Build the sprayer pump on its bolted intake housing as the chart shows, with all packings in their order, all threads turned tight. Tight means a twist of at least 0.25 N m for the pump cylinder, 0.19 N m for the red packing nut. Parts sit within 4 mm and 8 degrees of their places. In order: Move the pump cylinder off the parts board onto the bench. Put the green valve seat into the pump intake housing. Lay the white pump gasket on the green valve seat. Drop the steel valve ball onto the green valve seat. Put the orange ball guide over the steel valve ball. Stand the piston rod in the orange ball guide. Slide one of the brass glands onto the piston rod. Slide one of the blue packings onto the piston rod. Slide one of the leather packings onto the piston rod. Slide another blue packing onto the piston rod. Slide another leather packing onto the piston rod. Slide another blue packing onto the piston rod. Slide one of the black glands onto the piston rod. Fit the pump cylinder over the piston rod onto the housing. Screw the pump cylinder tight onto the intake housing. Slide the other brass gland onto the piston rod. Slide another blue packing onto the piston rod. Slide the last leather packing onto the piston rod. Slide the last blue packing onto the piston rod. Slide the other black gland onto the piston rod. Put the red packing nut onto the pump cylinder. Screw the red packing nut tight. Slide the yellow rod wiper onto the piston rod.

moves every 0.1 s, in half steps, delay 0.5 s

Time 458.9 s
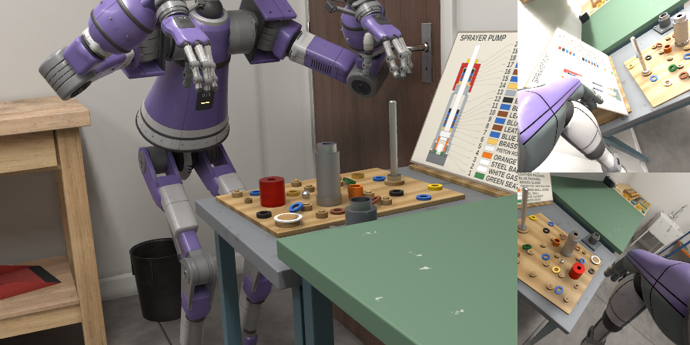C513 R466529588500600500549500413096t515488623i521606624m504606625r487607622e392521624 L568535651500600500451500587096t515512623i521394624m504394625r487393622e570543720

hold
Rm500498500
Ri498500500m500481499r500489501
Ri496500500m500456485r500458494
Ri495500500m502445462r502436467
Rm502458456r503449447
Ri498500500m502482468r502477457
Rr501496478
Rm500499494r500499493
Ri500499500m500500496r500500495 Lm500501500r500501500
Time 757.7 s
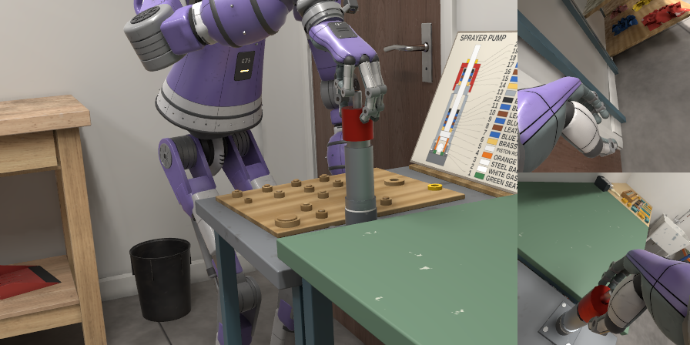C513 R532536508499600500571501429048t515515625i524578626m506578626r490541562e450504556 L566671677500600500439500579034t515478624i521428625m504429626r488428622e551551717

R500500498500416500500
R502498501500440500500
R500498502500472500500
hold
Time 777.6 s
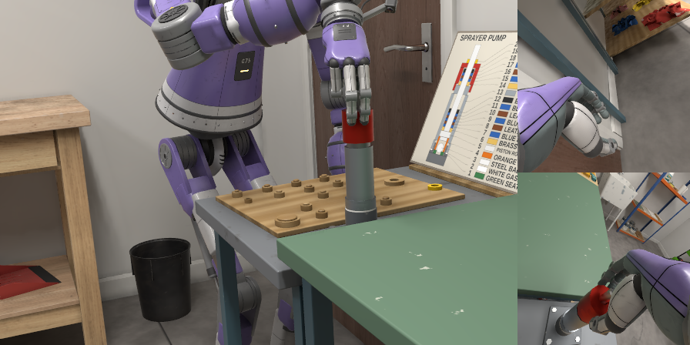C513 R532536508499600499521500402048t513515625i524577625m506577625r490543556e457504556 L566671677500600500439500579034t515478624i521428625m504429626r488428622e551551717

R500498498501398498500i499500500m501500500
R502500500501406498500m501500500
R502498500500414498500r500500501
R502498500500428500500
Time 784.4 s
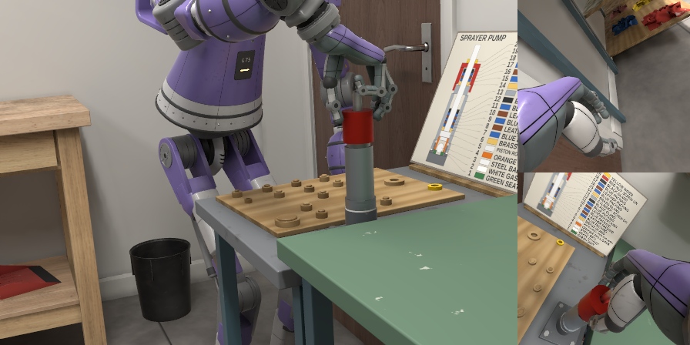C513 R533537508500600500597500524043t514517625i524575625m506575626r490540566e466496555 L566671677500600500439500579034t515478624i521428625m504429626r488428622e551551716

R499500502500602498500t502522495i499488498m500489497r500500497
R500500502500606498500t502521495r500500497
R502500501500610498500
R502500500501612498500r500500497
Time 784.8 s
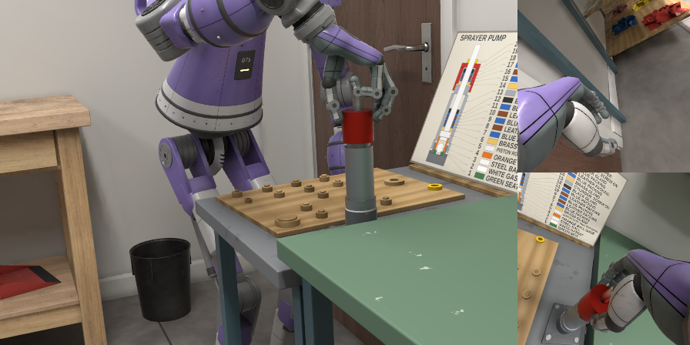C513 R532537508499600500598501479040t515520624i524575625m506574625r490540564e454501555 L566671677500600500439500579034t515478624i521428625m504429626r488428622e551551716

R502500500502612500500
R502500500500608500500t504521495r500501497
R502500500500610500500e595492508
R502500500500612500500
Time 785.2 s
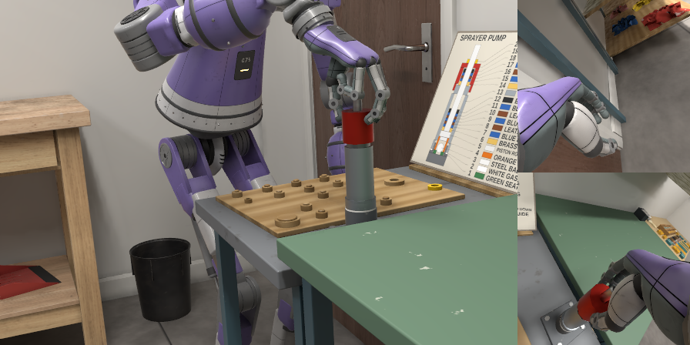C513 R532537508500600500556500417039t514520624i524575625m506574625r490540561e449505557 L566671677500600500439500579034t515478624i521428625m504429626r488428622e551551716

R501498498500610502500r500501498
R502498500500600502500
R502500500500590502500
R502500500500576502500t506523495m500491497r500501499
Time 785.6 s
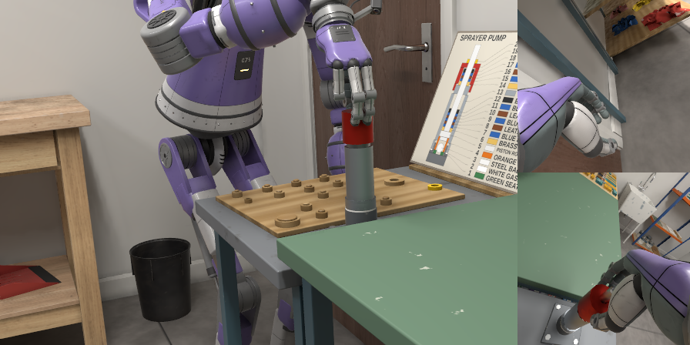C513 R532537508501600500480500402040t514519624i524574625m506573625r490541558e464506558 L566671677500600500439500579034t515478624i521428625m504429626r488428622e551551716

R502498500500546502500
hold
hold
R500500500
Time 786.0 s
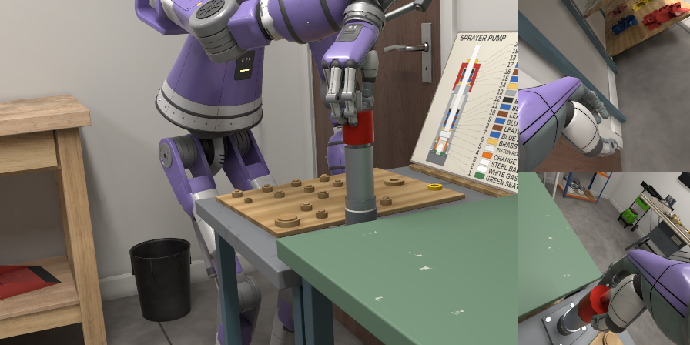C513 R532537508501600500427501432040t513518624i524573625m506573625r490542556e486501563 L566671677500600500439500579034t515478624i521428625m504429626r488428622e551551716

hold
Rt508523495
hold
hold
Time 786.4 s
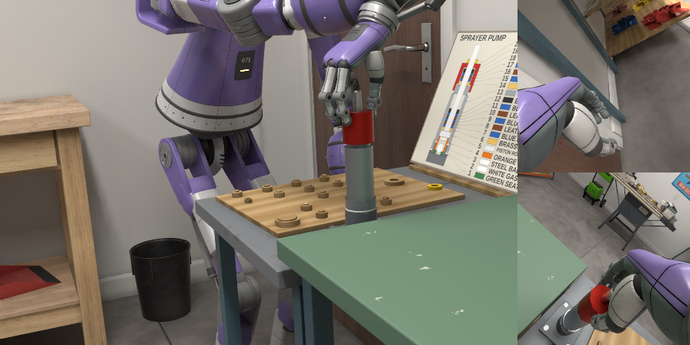C513 R532537508500600500415500448040t513518624i524573625m506573625r490543555e494496566 L566671677500600500439500579034t515478624i521428625m504429626r488428622e551551716

R501500498500492500500t504513498i499495499m500495499
R501498498500480500500t500501500i500499500m500499500
R501498498502452500500t499499500i500501500m500501500
R501500498502424501500t499499500i500501500m500502500
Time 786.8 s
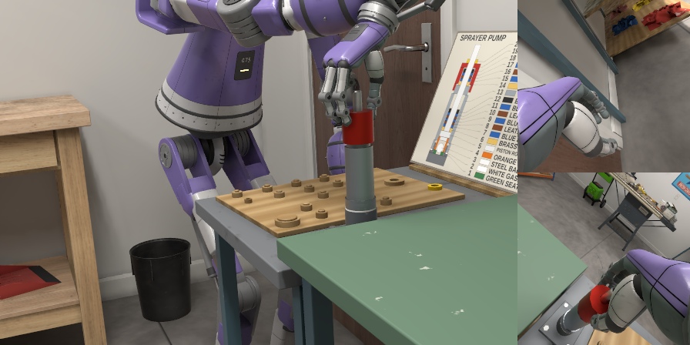C513 R532537508500600500415500448040t514518624i524573625m506573625r490543555e494497566 L566671677500600500439500579034t515478624i521428625m504429626r488428622e551551716

R500500502502404501500t499499500i500502500m500502500
R499502502502392501500t499499500i500503500m500502500e388526470
R499502502502388500500
R499502502502388500500
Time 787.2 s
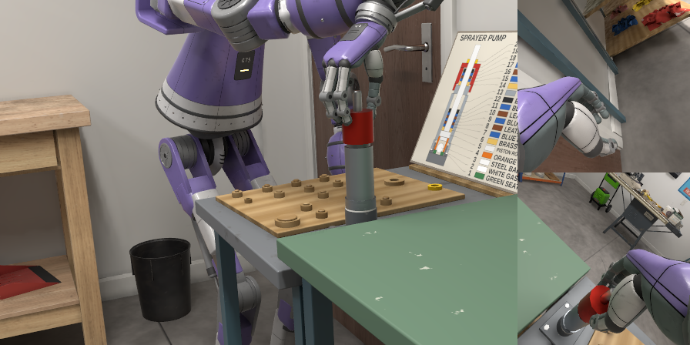C513 R533537507500600499429500430044t514516624i524574625m506574625r490543555e488500564 L566671677500600500439500579034t515478624i521428625m504429626r488428622e551551716

R499500502502388500500
R500500500502388500500t501500500m500501500r500499503
R500498500502390500500t501501500r500498506e443486495
R500498498502390500500r500498508
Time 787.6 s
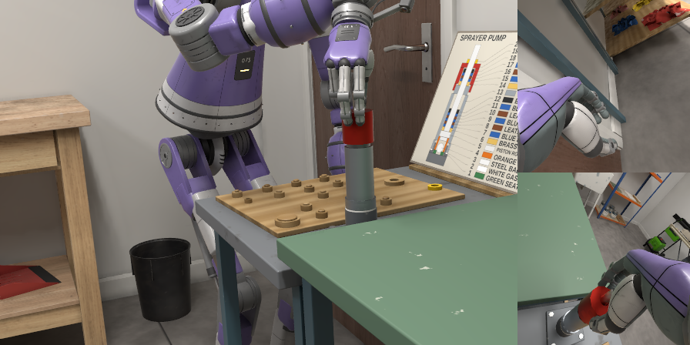C513 R533537508500600499498499400047t513515624i524577625m506576625r490543555e466506558 L566671677500600500439500579034t515478624i521428625m504429626r488428622e551551716

R500498498501392498500t501501500
R500500498501392498500r500500504
R502498500501398498500
R502498500502408500500
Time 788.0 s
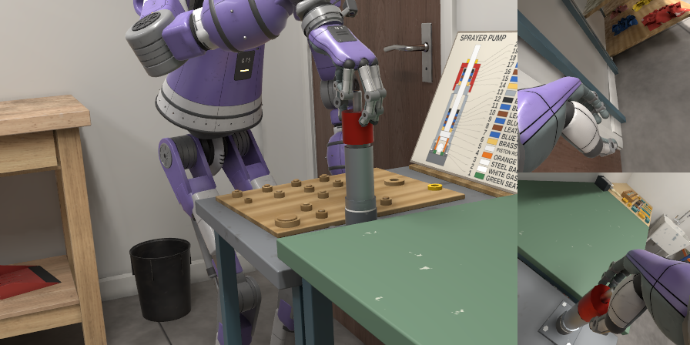C513 R532537508499600500563501422048t514515624i524577625m506577625r490542558e450506557 L566671678500600500439500579034t515478624i521428625m504429626r488428622e551551716

R502500500500414500500
R502498500500440498500
R500498502500472500500
Rm501500500r500500501
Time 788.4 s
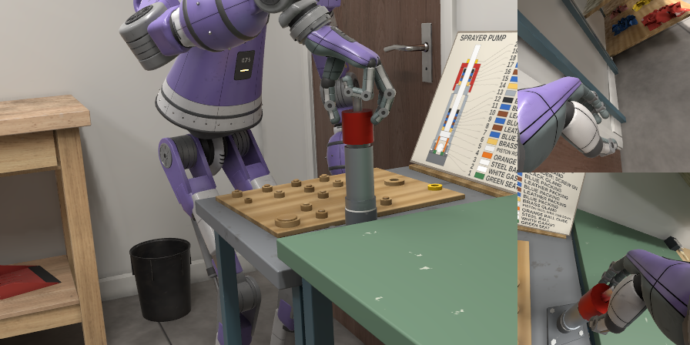C513 R532537508500600500599500487047t514515624i524578625m506578625r490541564e454502556 L566671677500600500439500579034t515478624i521428625m504429626r488428622e551551716

R498500500498500500500
hold
R500502498
hold
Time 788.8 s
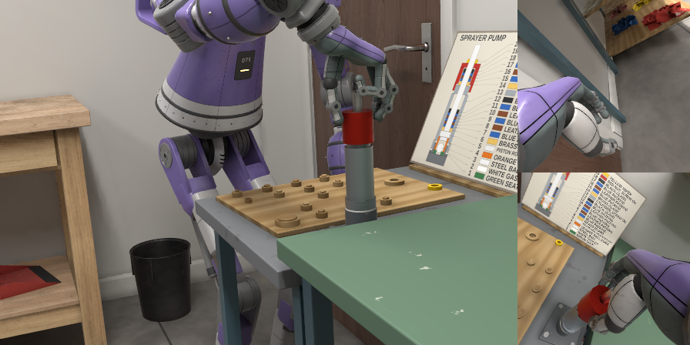C513 R532537508500600501595500530047t514515624i524578625m506578625r490541565e468496556 L566671677500600500439500579034t515478624i521428625m504429626r488428622e551551716

hold
R500500500500506500500t501501500i500499500m500499500
R500500500500512500500t501505500i500495500m500495500
R500500500500518500500
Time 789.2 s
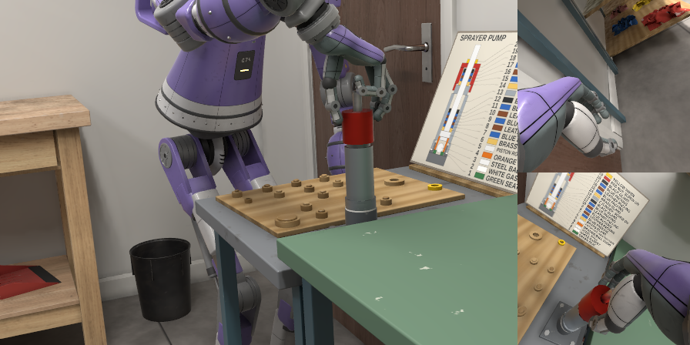C513 R532537508500600500596500530047t514515624i524578625m507578625r490541566e467496556 L566671677500600500439500579034t515478624i521428625m504429626r488428622e551551716

R500500498500528500500t500505500i500499500m500499500
R498500499500556500500t500505499i499498499m500498499
R498500500500586500500t502513498i499494499m499494498r500500498
R499500502500600500500t503520496i499489498m499490497r500500497e427520504
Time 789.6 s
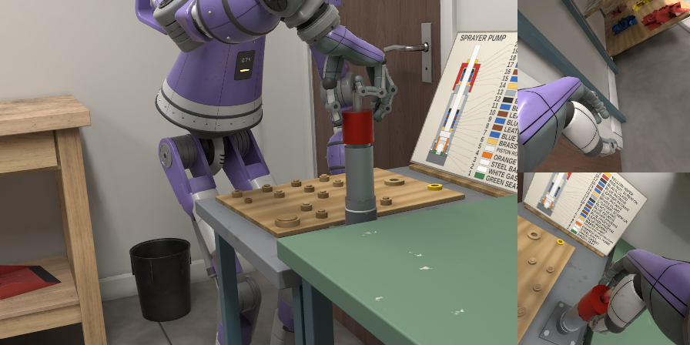C513 R533537508500600500597500524044t515517624i524576626m507576626r490541566e466497556 L566671677500600500439500579034t515478624i521428625m504429626r488428622e551551716

R500500502500602498500t503520496i499488498m499489497
R502500501500604498500t503520495i499486498m500488497r500500497
R502500501500606498500t504521495r500500497
R502500501500608500500
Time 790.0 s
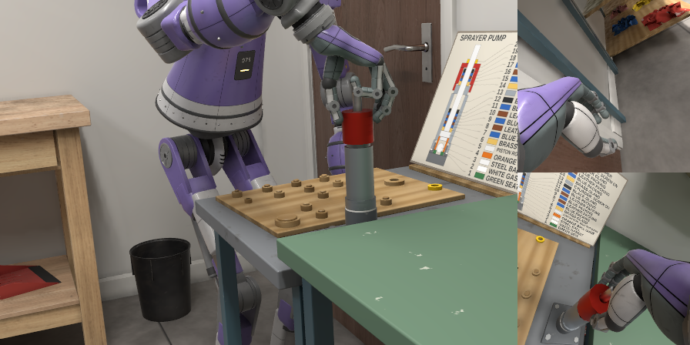C513 R532537507499600500599501487041t514519624i524576625m507575625r490541565e455503556 L566671677500600500439500579034t515478624i521428625m504429626r488428622e551551716

R502500501500612500500i498488498m500490497r500500497
R502500501500612500500e581500505
R504500499500612500500
R504500499500610500500r500501498
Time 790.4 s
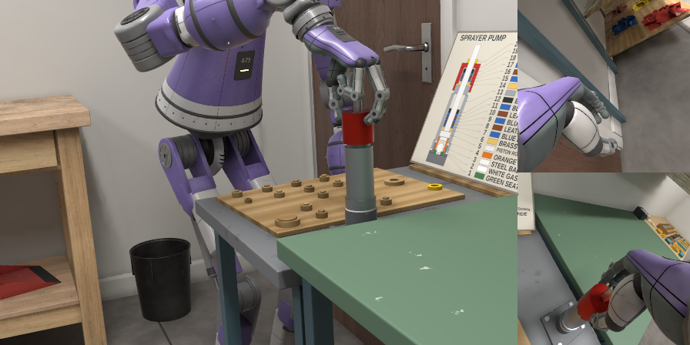C513 R532537508500600500564500423039t514520624i524575625m506574625r490541561e449505557 L566671677500600500439500579034t515478624i521428625m504429626r488428622e551551716

R504500499500610502500
R502500500500600502500
R502498500500592502500t506523495i499490498m500492498r500501499
R502498500500578502500
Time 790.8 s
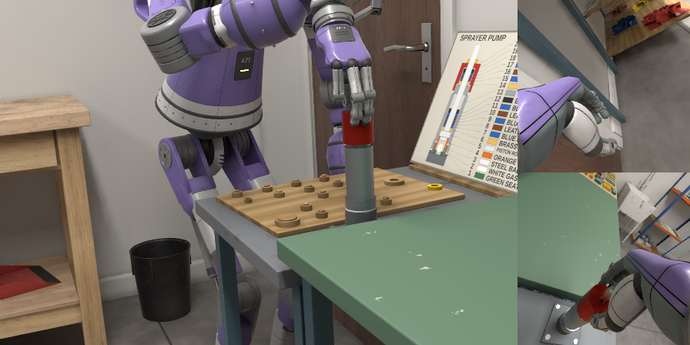C513 R532537508500600500491500400040t514519624i524574626m506573625r490541558e464506558 L566671677500600500439500579034t515478624i521428625m504429626r488428622e551551716

R502500500499548502500
Rt508523495m500491497r500501499
hold
hold
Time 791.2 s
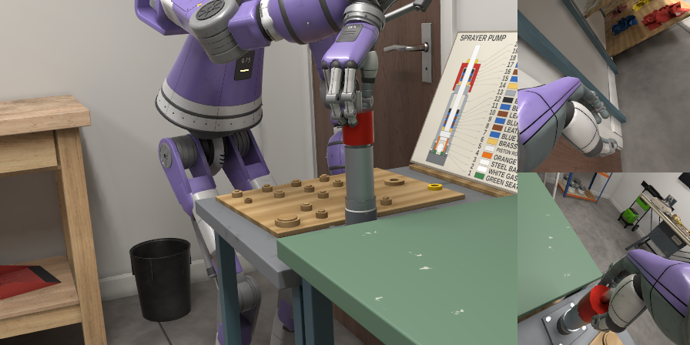C513 R532537508501600500423501436040t512519624i524573625m506573625r490542557e486501563 L566671678500600500439500579034t515478624i521428625m504429626r488428622e551551717

R500502498500500500500
hold
hold
R501500498
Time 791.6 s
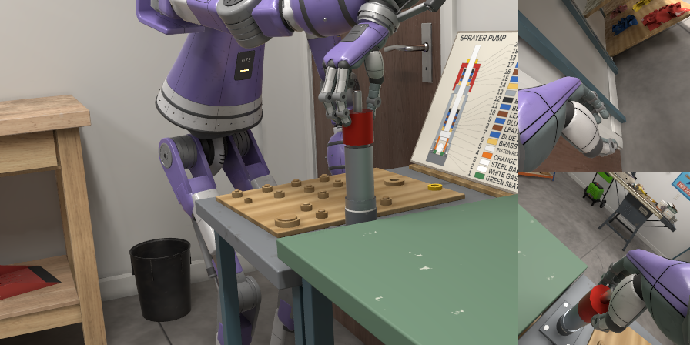C513 R532537508500600499415500448040t513519624i524574626m506573625r490543556e494497566 L566671678500600500439500579034t515478624i521428625m504429626r488428622e551551717

Rt507519496i499491498m500493498
R501500498502494501500t503507499i500497499m500497499
R501498498502482501500t500499500i500501500m500501500
R501498498502454500500t500499500i500501500
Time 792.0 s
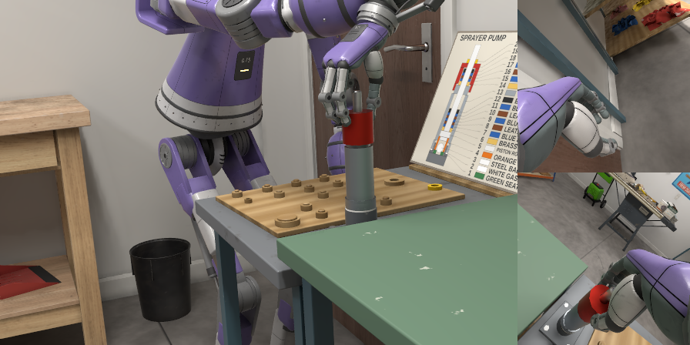C513 R532537508500600499415500448040t513519624i524574626m506573625r490543555e493498566 L566671677500600500439500579034t515478624i521428625m504429626r488428622e551551717

R501500498502426500500t500499500i500502500m500502500
R500500500500408502500t500498500i500502500m500502500
R499500502500396502500i500503500m500502500e390528471
R499500502502390500500t499499500
R499500502502386500500m500501500r500499502
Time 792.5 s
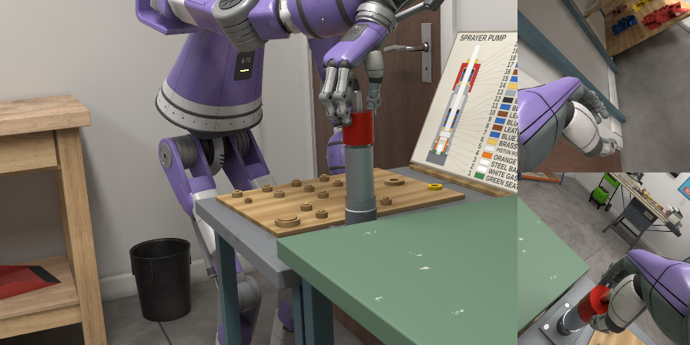C513 R533537508500600500428500430044t513516624i524575625m506575625r490543555e488500564 L566671677500600500439500579034t515478624i521428625m504429626r488428622e551551716

R500500500502386500500t501501500r500498506
R500500500502386500500r500497506e420490493
R500500500502388500500r500498507
R500498500500390498500t501501500r500499505
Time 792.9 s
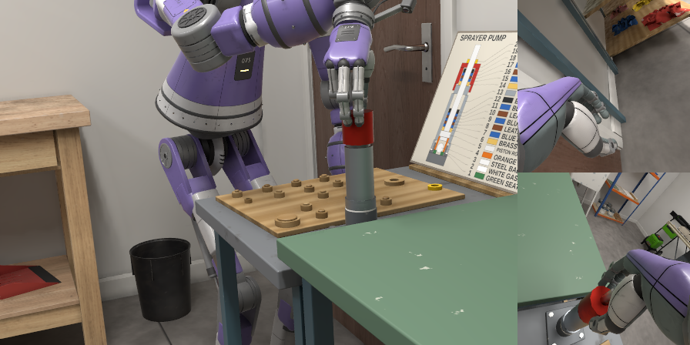C513 R532537508500600500485500401048t513514624i524578625m506577625r490543555e467507558 L566671677500600500439500579034t515478624i521428625m504429626r488428622e551551717

R500500500501392498500
R500498498501392498500
R501498498502394500500
R501500498500404500500i500499500
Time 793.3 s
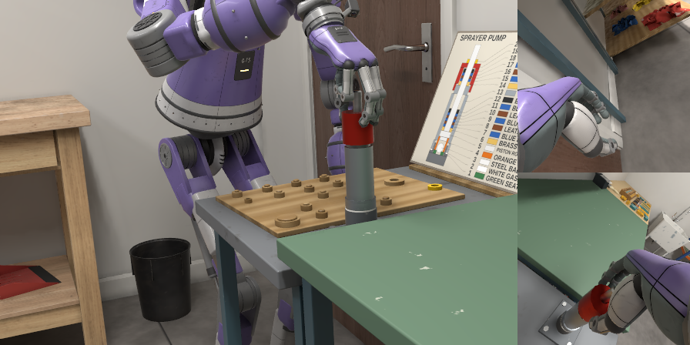C513 R532537508499600500568501427048t514515624i524578625m506577625r490540563e451506557 L566671677500600500439500579034t515478624i521428625m504429626r488428622e551551716

R502500500500414500500
R500498502500438498500
R500498502500470500500
Rr500500501
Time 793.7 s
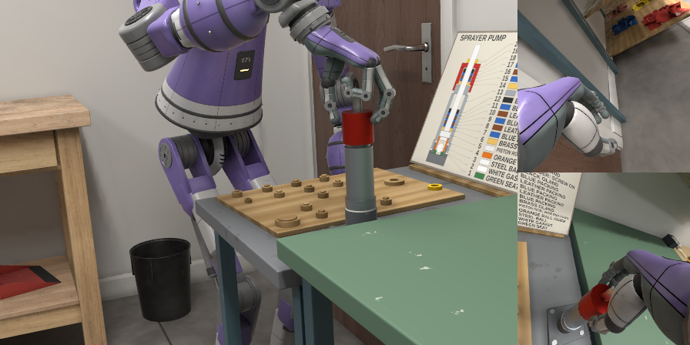C513 R532537508499600500600501494048t515515624i524578625m506578625r490540565e454503556 L566671677500600500439500579034t515478624i521428625m504429626r488428622e551551716

R500500498498500500500
hold
R500500500500500500500
R500500500
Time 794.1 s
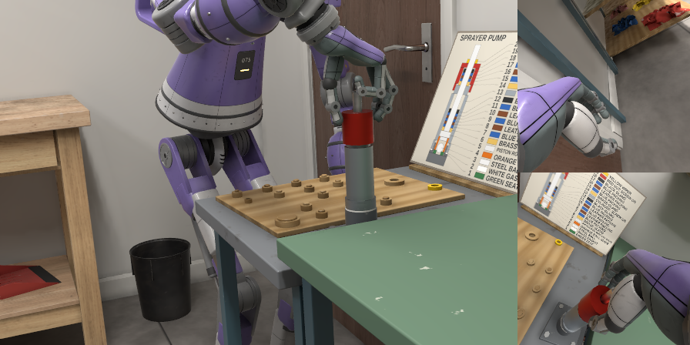C513 R532537508500600500596500529047t515515624i524578625m506578625r490540565e467496556 L566671677500600500439500579034t515478624i521428625m504429626r488428622e551551716

hold
Ri500499500
R500500500500504500500t500505500i500495500m500495500
R500500500500510500500
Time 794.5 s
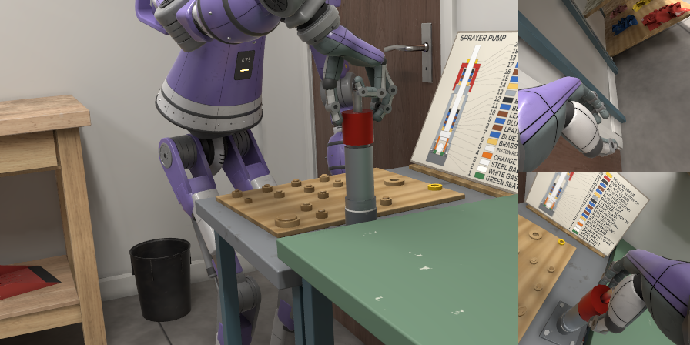C513 R532537508500600500595500530047t515516624i524578625m506578625r490540566e468496556 L566671677500600500439500579034t515478624i521428625m504429626r488428622e551551716

R500502498500516500500t500505500i500498500m500495500
R498502499500520500500t501505499i500498499m500498499
R498502499500544500500t502513498i499494499m500495498r500500497
R498502500500576500500t503520496i498489498m500491497
R498500500500598500500t503521495i498488498m500490497r500500497e418526503
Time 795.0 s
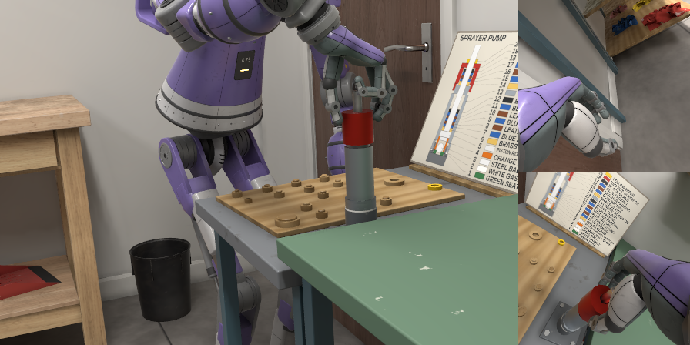C513 R533537508500600500596500528044t515517624i524576626m506576625r490540566e467497556 L566671677500600500439500579034t515478624i521428625m504429626r488428622e551551716

R500500502500604500500t503521495i498486497m500489497r500500497
R500500502500604498500r500500497
R500500502500608498500r500500497
R502500500500610498500i499487498r500500497
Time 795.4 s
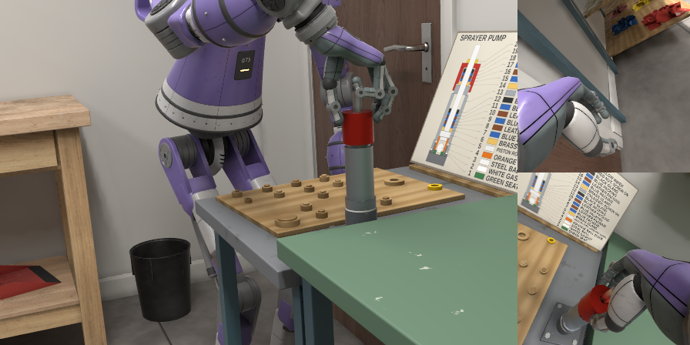C513 R532537508499600500600501495041t514520624i524576625m506575625r490540564e457502556 L566671677500600500439500579034t515478624i521428625m504429626r488428622e551551716

R502500500500612500500
R502500500500610500500t508521495r500501497
R502500500500610500500t511521496e588496507
R502500501500466500500t515521496
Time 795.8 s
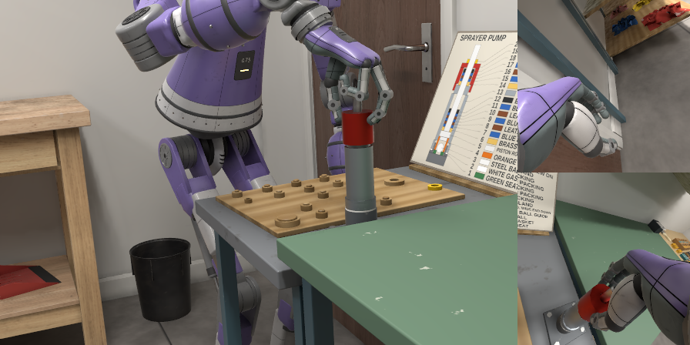C513 R532537508500600500577500436040t514520624i524575625m506574625r490540561e449505557 L566671677500600500439500579034t515478624i521428625m504429626r488428622e551551716

Rt517521496i497489498m499495499r500501499
hold
Rt506521495i499486497m500497499r500502499
hold
